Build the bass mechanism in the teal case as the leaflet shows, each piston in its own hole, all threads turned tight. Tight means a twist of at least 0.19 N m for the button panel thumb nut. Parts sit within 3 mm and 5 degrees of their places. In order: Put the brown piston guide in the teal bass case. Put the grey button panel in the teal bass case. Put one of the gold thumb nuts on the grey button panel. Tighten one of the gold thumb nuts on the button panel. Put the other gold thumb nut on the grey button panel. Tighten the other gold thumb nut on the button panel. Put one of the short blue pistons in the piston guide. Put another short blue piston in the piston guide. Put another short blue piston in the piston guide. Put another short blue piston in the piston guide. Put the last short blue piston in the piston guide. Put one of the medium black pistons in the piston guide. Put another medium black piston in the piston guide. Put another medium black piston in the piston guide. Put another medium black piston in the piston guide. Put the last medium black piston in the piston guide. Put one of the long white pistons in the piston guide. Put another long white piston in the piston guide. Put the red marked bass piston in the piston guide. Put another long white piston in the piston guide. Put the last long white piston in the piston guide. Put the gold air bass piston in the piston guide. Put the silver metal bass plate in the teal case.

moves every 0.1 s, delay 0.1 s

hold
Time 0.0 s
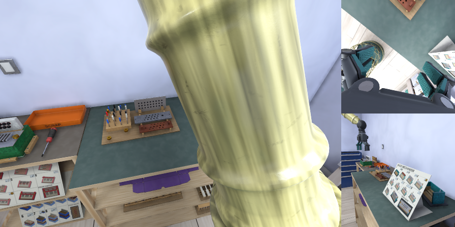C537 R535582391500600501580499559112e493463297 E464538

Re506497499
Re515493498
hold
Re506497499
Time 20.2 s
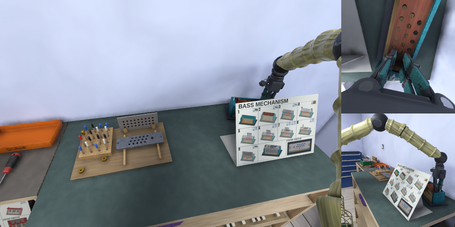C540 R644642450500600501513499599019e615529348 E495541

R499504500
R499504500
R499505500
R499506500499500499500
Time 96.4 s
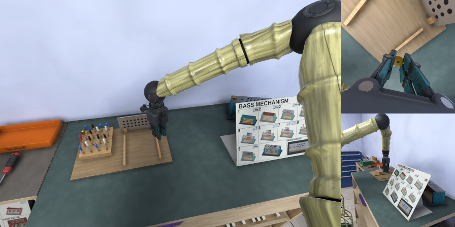C540 R493640384500600502567499575020e595524354 E495541

R550495519500495499500e541504486
R549495520500495499500e539505485
R549495519500495500500e538506484
R549494519500495500500e537506483
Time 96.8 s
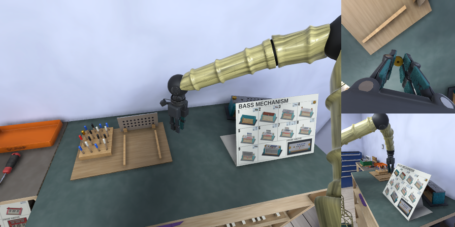C540 R512638392500600502561499579020e609526349 E495541

R549494519500494499500e534507483
R550494520500494499500e532507483
R549495520500495500500e530507483
R549494519500495500500e529509483
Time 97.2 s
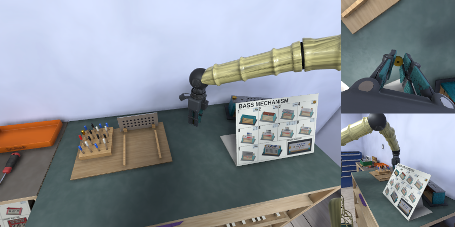C540 R534636401500600502554499584020e626529341 E495541

R550494519500495499500e527509483
R549495519500495499500e524508484
R548495519500494500500e522507484
R549495519500494500500e520508485
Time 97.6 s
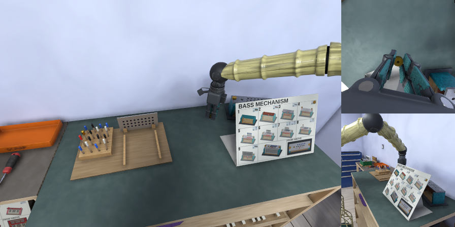C540 R559633411500600501546499589020e641534332 E495541

R549494519500495499500e519509486
R548494519500495499500e516509488
R548494519500495500500e514508489
R549495519500495500500e513508490
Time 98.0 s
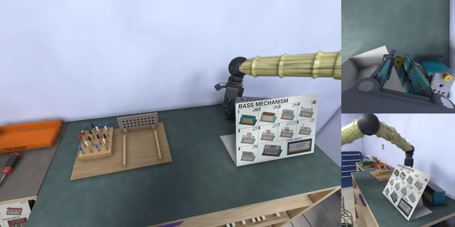C540 R581631420500600501538499592020e648538327 E495541

R549494519501494499500e511508492
R549494519501494499500e509507493
R549494519500495500500e507507495
R548494519500495500500e505507497
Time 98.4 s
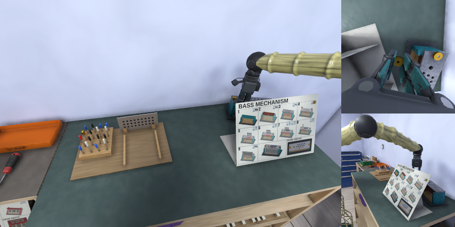C540 R603629429500600501530499595020e653541324 E495541

R548494519501495499500e503506499
R549494519501494499500e502508501
R549494519500494499500
R548495520500495499500
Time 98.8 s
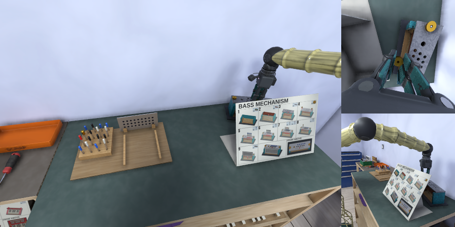C540 R622626437499600501523499597020e654544323 E495541

R547495520501495500500
R545498518501495500500e495511509
R537503514501496499500e495512510
R527510511501497499500e495511509
